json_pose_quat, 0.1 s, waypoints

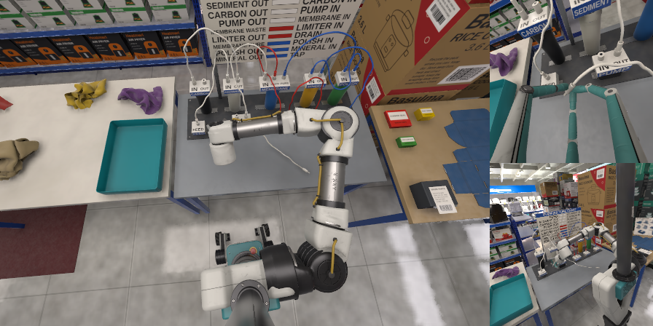R 647 33 911, 71 7 -70, -50 -65 -57, 6, tips 0 -12 198, 3 7 196, -4 7 197. Base. Camera 155 -13 1740, 35 -6 -93, -16 -99 0
{"arm": {"position": [0.647, 0.033, 0.911], "rotation": [0.188, -0.843, 0.374, -0.337], "gripper": 0.006, "thumb": [0.000, -0.012, 0.198], "index": [0.003, 0.007, 0.196], "middle": [-0.004, 0.007, 0.197]}, "base": [0.000, 0.000, 0.000]}

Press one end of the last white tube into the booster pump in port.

{"arm": {"position": [0.669, -0.021, 0.941], "rotation": [0.099, -0.850, 0.265, -0.444], "gripper": 0.032, "thumb": [0.000, 0.016, 0.185], "index": [-0.021, -0.016, 0.180], "middle": [0.022, -0.013, 0.181]}, "base": [0.000, -0.001, 0.000]}
